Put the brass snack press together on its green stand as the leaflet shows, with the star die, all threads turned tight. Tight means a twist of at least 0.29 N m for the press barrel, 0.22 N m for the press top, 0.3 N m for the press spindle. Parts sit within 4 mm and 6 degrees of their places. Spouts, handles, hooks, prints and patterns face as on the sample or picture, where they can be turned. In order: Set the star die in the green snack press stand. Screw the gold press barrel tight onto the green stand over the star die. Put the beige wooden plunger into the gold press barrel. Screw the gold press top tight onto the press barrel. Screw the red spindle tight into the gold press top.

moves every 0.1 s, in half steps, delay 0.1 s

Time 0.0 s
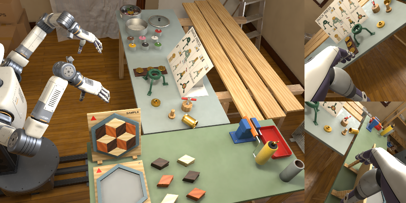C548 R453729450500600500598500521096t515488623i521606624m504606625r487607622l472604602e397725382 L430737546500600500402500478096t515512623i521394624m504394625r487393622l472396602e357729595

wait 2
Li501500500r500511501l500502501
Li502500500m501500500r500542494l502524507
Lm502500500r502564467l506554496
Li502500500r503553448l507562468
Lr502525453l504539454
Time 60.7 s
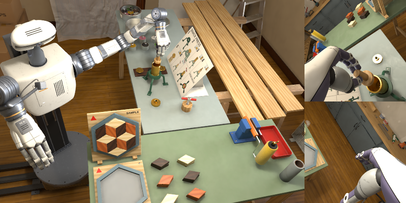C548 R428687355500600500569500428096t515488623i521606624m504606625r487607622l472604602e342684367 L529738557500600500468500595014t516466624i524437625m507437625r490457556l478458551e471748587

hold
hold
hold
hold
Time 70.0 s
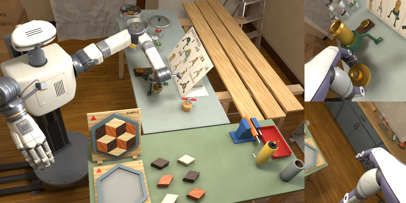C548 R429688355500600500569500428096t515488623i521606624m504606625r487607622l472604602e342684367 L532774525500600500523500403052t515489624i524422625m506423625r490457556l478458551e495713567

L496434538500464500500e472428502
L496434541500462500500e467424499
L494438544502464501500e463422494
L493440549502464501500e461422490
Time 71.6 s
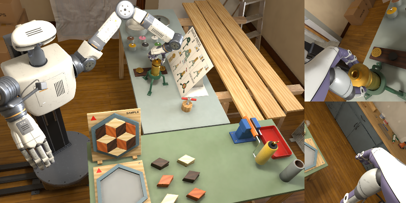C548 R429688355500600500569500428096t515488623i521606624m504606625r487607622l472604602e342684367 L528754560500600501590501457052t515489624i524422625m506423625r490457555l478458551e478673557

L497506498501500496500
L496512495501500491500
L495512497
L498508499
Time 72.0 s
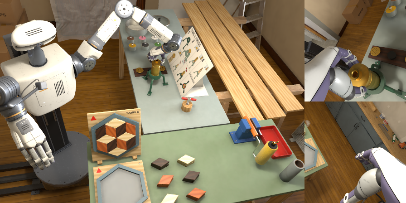C548 R429688355500600500569500428096t515488623i521606624m504606625r487607622l472604602e342684367 L528756559503600501590497457052t515489624i524422625m506423625r490457555l478458551e477673557

L500506500
L500506500
hold
L500500500
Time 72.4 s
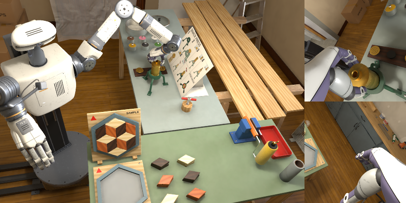C548 R429688355500600500569500428096t515488623i521606624m504606625r487607622l472604602e342684367 L528758559504600501590497457052t515489624i524422625m506423625r490457555l478458551e477673558

hold
hold
L499500502502546501500t501472495i499515498m499512498
L501500503503592502500t501474496i499514498m499511498
L501500503505614503500t501475496i499513498m500510498e459484525
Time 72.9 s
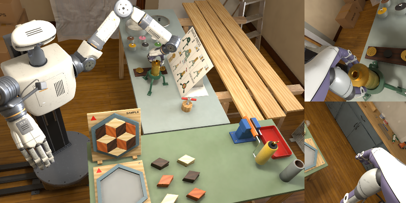C548 R429688355500600500569500428096t515488623i521606624m504606625r487607622l472604602e342684367 L528758560504600501579498439052t515489624i524422625m506423625r490457555l478458551e476672558

L501502503504614505500t501476497e448508559
L501502503502614504500t500477497e439522575
L501502503503610502500i498513498e432530579
L502500501502610501500t500477497i498512498m500509498
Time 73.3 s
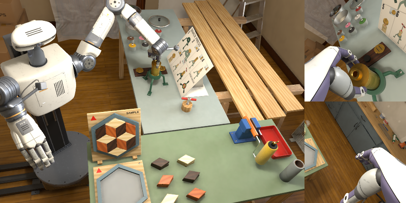C548 R429688355500600500569500428096t515488623i521606624m504606625r487607622l472604602e342684367 L528758560502600500508500400052t516490624i524422625m506423625r490457555l478458551e465672568

L503500499502614501500
L502500501502616501500
L500500500502614501500
L500500500502606501500
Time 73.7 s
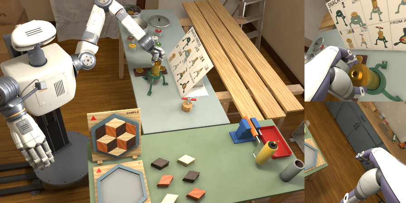C548 R429688355500600500569500428096t515488623i521606624m504606625r487607622l472604602e342684367 L529758560500600500433500426052t515489624i524422625m506422626r490457555l478458551e448676580

L500500500500598500500t500479497m500510497
L500500500500590500500
L500500500501582498500e460578548
L500500500499580497500e472624563
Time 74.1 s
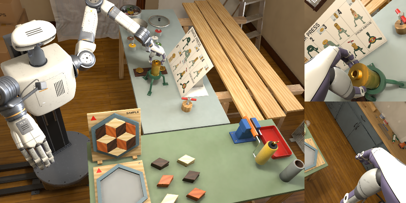C548 R429688355500600500569500428096t515488623i521606624m504606625r487607622l472604602e342684367 L529758560499600501401499487052t515489624i524421625m506422626r490457555l478458551e433684588

L500500500498582499500e492660562
L500500500499588502500e516658545
L500500500500592500500
L498500499500602500500
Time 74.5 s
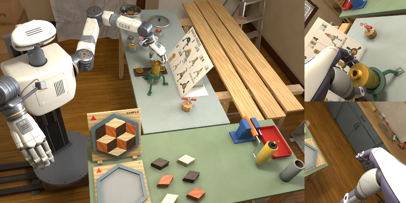C548 R429687355500600500569500428096t515488623i521606624m504606625r487607622l472604602e342684367 L529758560499600500411499546052t515489624i524421625m506422626r490457555l478458551e431713600

L498502499500610500500t500485498i499510499m500508498
L498502499500616500500t500495500i500503500m500503500
L498500499498602499500t501501500i500499500m500499500
L500500500498522499500t501503500i500497500m500497500e519512496
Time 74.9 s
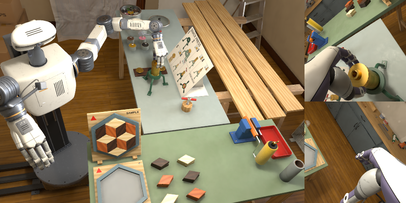C548 R429688355500600500569500428096t515488623i521606624m504606625r487607622l472604602e342684367 L529758559499600500470500595054t514490624i524421626m506421626r490457555l478458551e445725600

L501502503500438500500t500505500i500495500m500495500
L498500503503394499500t500507500i500491500m500490500r500502504l500501504
L498496503501386498500t500505500i500493500l500501503
L500496500499394497500t500501500r500502507l501502506
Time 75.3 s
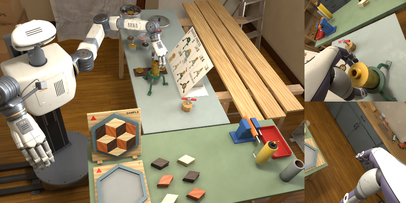C548 R428687355500600500569500428096t515488623i521606624m504606625r487607622l472604602e342684367 L529758560499600501434499575067t515496624i524414626m506414626r490458557l478459552e441724601

L502500501498404499500l501501503e455426491
L502500501500412500500r500500503
L499500502500412500500m501500500r500500502l500500502e495452489
L497500501501412498500r500500502e519506501
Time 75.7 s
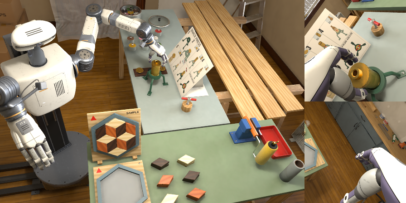C548 R429688355500600500569500428096t515488623i521606624m504606625r487607622l472604602e342684367 L529758560499600500401499516070t515496624i524411626m506411626r490459563l479460556e430709599

L499500502499404497500e544526503
L502500501498396499500r500500502l500500502
L500500500500390500500e590482481
L498500499502386501500r500501501l501500501
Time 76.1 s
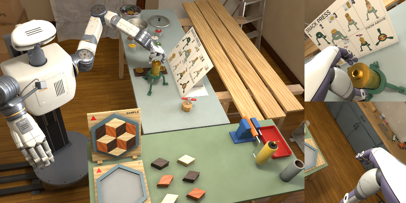C548 R429687355500600500569500428096t515488623i521606624m504606625r487607622l472604602e342683367 L529758561500600499415500447070t515496624i524411626m507411626r490459565l478461559e438709599

L498500499502384501500e609480465
L497502501501384503500e600456452
L496502499501386503500e587438440
L495502497501386503500t500497500i500502500m500502500e577432434
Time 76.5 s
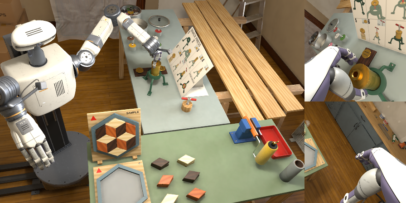C548 R429687355500600500569500428096t515488623i521606624m504606625r487607622l472604602e342684367 L528758561501600500482500402070t515496624i524411626m507411626r490460566l479461559e459703592

L496502495499384502500t500494500i500504500m500505500e564434430
L498502496499386502500i500504500e552434427
L499500497500418500500t500495500i500504500m500505500e534452443
L501498498500462500500t501500500i500505500m500505500
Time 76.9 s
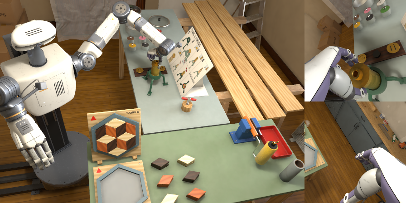C548 R429688355500600500569500428096t515488623i521606624m504606625r487607622l472604602e342684367 L527758560500600500559500419062t514492624i524415626m507415626r490460566l479461559e472689577

Lm500505500
Li500505500m500506500
Li500505500m500506500
Li500505500m500506500
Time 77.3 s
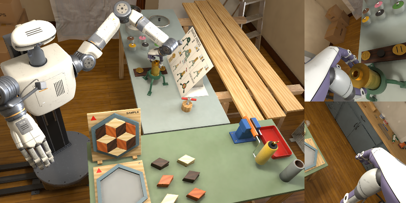C548 R429687355500600500569500428096t515488623i521606624m504606625r487607622l472604602e342684367 L527758560500600500565500424057t515493624i524420626m507421626r490460566l479461559e474686574

L502500501500514500500t500497500i500501499m500501499e493486495
L502500501500556500500t501488500i499504499m500504498r500500499l500500499
L503500502501596498500t501481499i499507499m500507498r500500497l500500497
L502500504501612498500t501478498i499510499m500510497e434472523
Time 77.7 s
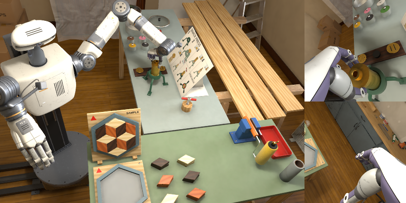C548 R429688355500600500569500428096t515488623i521606624m504606625r487607622l472604602e342684367 L528758560499600500543500410054t515491624i524421625m506422625r490460565l479461559e472684574

L502498504500614500500i499511499r500500497
L503500502500614500500t501479497i499512498m500512497r500500497l501499498
L503500502500614500500l501499498
L502498501500614500500r500500497l501499498
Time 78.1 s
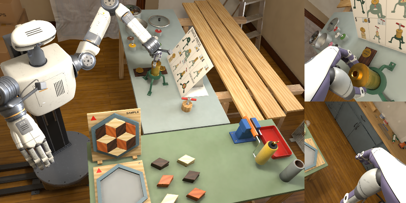C548 R429688355500600500569500428096t515488623i521606624m504606625r487607622l472604602e342684367 L528758560500600500462500407052t514490624i524422625m506423625r490460561l479460556e457680580

L503498499500610500500i499510499r500500497l500500498
L501498498500602500500
L501498498501596498500i499511499r500499498l500500498
L501498498498588499500
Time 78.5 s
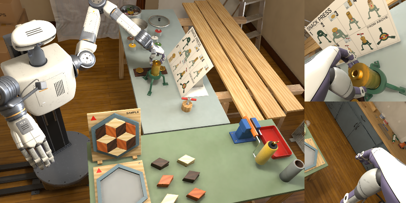C548 R429687355500600500569500428096t515488623i521606624m504606625r487607622l472604602e342684367 L529758561499600500408499461052t515489624i524421625m507423625r491460559l479460553e438684588

L501498498498582499500e464572538
L501498498498580499500r499499499l500499499e482618551
L501498498500582500500e501656552
L499500497500588500500e526644532
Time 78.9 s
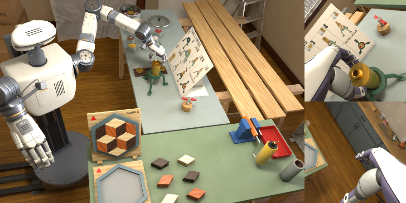C548 R429688355500600500569500428096t515488623i521606624m504606625r487607622l472604602e342684367 L529758560500600500402500520052t515489624i524421626m507423625r490459557l479459552e430700597

L499498497500596500500t499480497r500499499
L498498496502604501500
L498498496502612501500t499488499i500507499m500507498
L498498496500616500500t501498500i500501500m500501500r500501500
